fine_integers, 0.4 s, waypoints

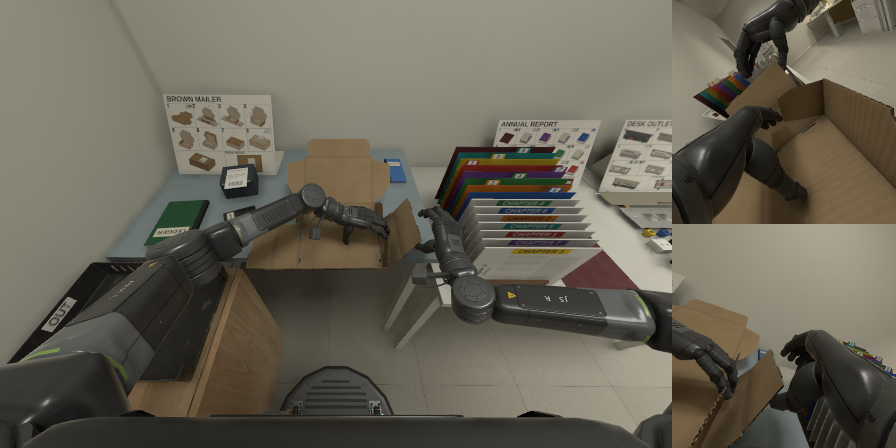R 450 -224 131, 73 20 -66, 68 -23 69, 62, tips 14 7 124, 21 84 125, 4 84 125, -13 84 122, -27 86 109. L 487 -94 35, 1 -34 -94, 8 94 -34, 96, tips 15 16 121, 21 -110 122, 4 -111 123, -12 -111 119, -28 -108 99. Base. Head 0 49. Camera 68 -2 586, 66 0 -75, 0 -100 0
44958,-22409,13068,19465,16795,10576,6192,1381,730,12399,2107,8419,12523,378,8425,12543,-1264,8411,12197,-2737,8554,10920,48694,-9354,3492,1143,30681,-5446,9600,1486,1638,12076,2097,-10976,12197,405,-11062,12319,-1242,-11101,11936,-2845,-10799,9918,0,0,0,12,8508

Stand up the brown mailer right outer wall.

45264,-18754,13871,19822,16609,10843,6635,1576,497,12500,2106,8686,12523,378,8692,12543,-1263,8722,12196,-2668,8655,10919,48559,-9203,2526,1161,30665,-5831,9600,1509,1637,12090,2085,-11013,12240,409,-11045,12330,-1233,-11150,11971,-2842,-10887,9937,2,-12,0,18,8504
